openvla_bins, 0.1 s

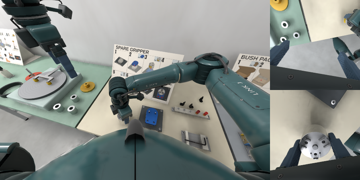R -58 132 460, -1 67 75, 49 65 -58, 59. L -239 -80 304, -2 67 74, 76 49 -43, 110. Base. Head 0 48. Camera 1347, 0 -67 -74

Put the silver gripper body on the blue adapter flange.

137 124 126 127 110 108 108 128 128 128 128 128 128 255 128 128 128 128 128
